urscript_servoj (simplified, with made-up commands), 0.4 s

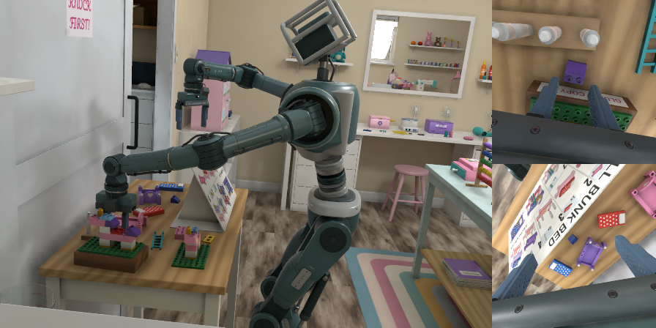R joints 103 19 -90 83 -78 96 96, 483 -47 335, -1 0 -100, 51 86 -1, 110. L joints 68 36 -81 47 -100 76 -78, 583 359 58, 0 0 -100, -100 -3 0, 42. Torso joints 425. Base. Camera -21 1631 638, 17 -96 -24, -98 -19 8
right: servoj([1.8031, 0.3236, -1.5697, 1.4522, -1.3555, 1.6752, 1.6741])
right: rq_move(0)
left: servoj([1.1905, 0.6224, -1.4082, 0.8126, -1.7539, 1.3186, -1.3536])
left: rq_move(158)
set_torso([0.425])
set_base([0.000, 0.000, 0.0000])

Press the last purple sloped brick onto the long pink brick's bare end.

right: servoj([1.8027, 0.3233, -1.5697, 1.4510, -1.3554, 1.6752, 1.6732])
left: servoj([1.1742, 0.6021, -1.4118, 0.7800, -1.7591, 1.2947, -1.3589])
set_base([0.000, 0.000, 0.0004])
